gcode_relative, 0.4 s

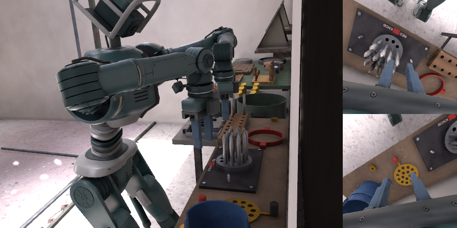R 374 -232 200, 1 0 -100, 30 95 0, 44. L 381 43 176, 0 0 -100, -24 97 0, 26. Base. Camera 585 -1039 540, -33 90 -30, 94 32 -8

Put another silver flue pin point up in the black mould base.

T2 G91 G1 X-10.8 Y93.9 Z-0.1 A0.5 B-0.1 C-2.7 S25.9
